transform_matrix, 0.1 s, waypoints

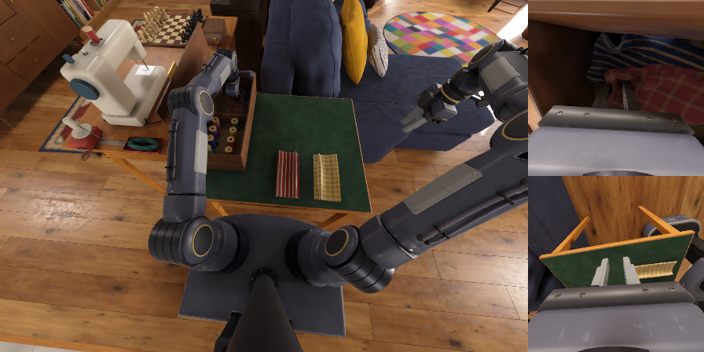R 504 -442 182, 2 20 -98, -100 7 0, 26. L 754 216 36, 29 0 -96, -96 -1 -29, 24. Base. Head 6 64. Camera 35 5 655, 43 4 -90, 10 -99 0
right matrix: -0.072 -0.997 0.016 0.504 -0.976 0.074 0.204 -0.442 -0.204 -0.001 -0.979 0.182; gripper: 0.026
left matrix: 0.013 -0.957 0.290 0.754 -1.000 -0.012 0.005 0.216 -0.001 -0.290 -0.957 0.036; gripper: 0.024
base: 0.000 0.000 0.000
head: 0.101 1.122

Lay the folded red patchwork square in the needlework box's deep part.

right matrix: -0.072 -0.997 0.016 0.504 -0.976 0.074 0.204 -0.442 -0.205 -0.001 -0.979 0.183
left matrix: 0.016 -0.954 0.300 0.756 -1.000 -0.015 0.005 0.216 0.000 -0.301 -0.954 0.036
base: 0.001 0.000 0.000
head: 0.106 1.117
